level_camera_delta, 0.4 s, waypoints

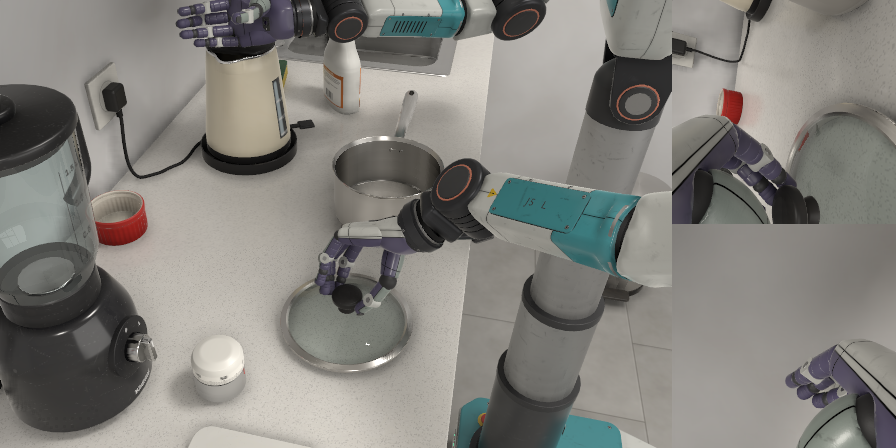R -183 352 935, -57 -17 -81, -82 18 54, 93, tips 15 -10 122, 21 103 119, 4 105 123, -13 105 119, -28 102 98. L 22 600 605, -39 85 -36, 67 0 -75, 33, tips 16 -23 121, 21 -71 123, 4 -72 123, -12 -67 120, -28 -69 108. Camera 1564, 1 62 78, 100 -1 0

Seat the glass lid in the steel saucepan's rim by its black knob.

R500500500 L505449520500511500484t500481494i499513497m500509498r500503500l500503500
